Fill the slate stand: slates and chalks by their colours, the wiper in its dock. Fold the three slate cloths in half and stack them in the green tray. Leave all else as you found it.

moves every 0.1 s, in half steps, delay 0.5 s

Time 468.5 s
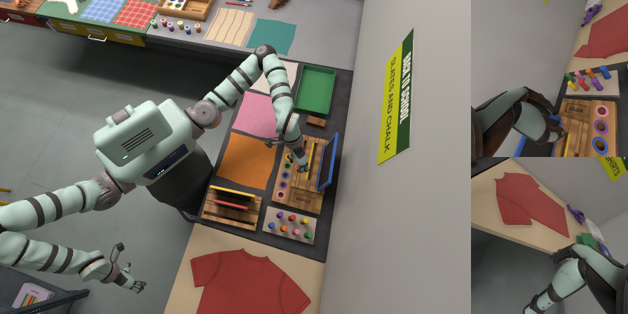C569 R389739214492599509566512426081t513490603i518589604m503590605e339634250 L539710312501600500443501582030t513482605i518439605m504439605e515666405

L415498475501534502500
L415496475501534502500
L418496475498534501500e525500455
L420498477500534503500e525498452
L425502477500530503500
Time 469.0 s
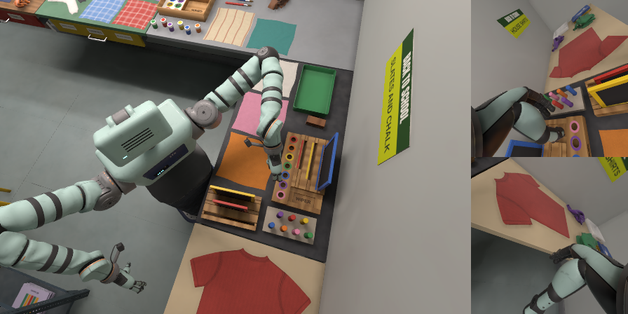C569 R389739214492599509566512426081t513490603i518589604m503590605e339634250 L517710305501600500473500596030t513482605i518439605m504439605e518667401

L432508479500528500500e533524440
L450512485500522500500e539564438
L471514493500512503500e536602443
L482516497501506502500e532624442
L484516500501504502500t500499500e518656419
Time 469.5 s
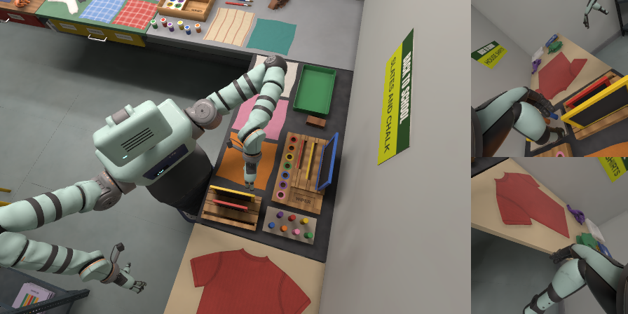C569 R389739214492599509566512426081t513490603i518589604m503590605e339634250 L495710298501600501504499600031t512483605i518439605m504439605e526668388

L483516501503506500500e490704380
L488520502506502500500i500501500m500501500e444722354
L492522499504500502500e404692356
L489512491497502500500e414616399
L491500489e460540453
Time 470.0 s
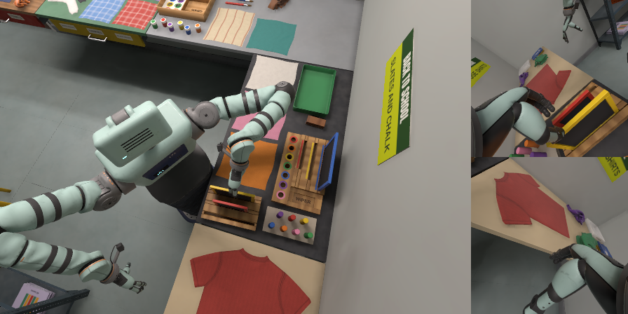C569 R389739214492599509566512426081t513490603i518589604m503590605e338635250 L485714295500600501519499598031t512483605i518439605m504439605e534697370

L496496498499502496500e491504487
Le500498497
hold
L498498501500500500500
hold
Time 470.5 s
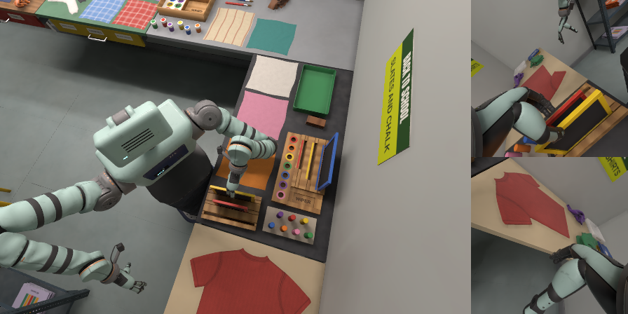C569 R389740214492599509566512426081t513490603i518589604m503590605e338634250 L482719294497600501521500598029t513482605i518440605m504440605e517737342

R498494501 L498498501
R498488501e502494499 Le491504505
R498482504e495490497 L500498503e483504511
R498478504e490486495 L500498503e475506514
R498474504e491484492 Le467508517
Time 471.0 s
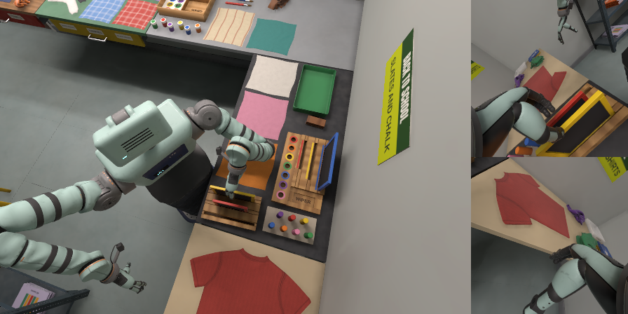C569 R389739214492599509566512426081t513490603i518589604m503590605e338635250 L482719294498600501521499598029t513482605i518440605m504440605e517737341

R498470501e491480492 L498500501e462508520
R498466501e489476493 Le454506520
R500462503e489472493 Le447506521
R500458503e489470493 Le440502522
R498458501e489468493 Le437500522
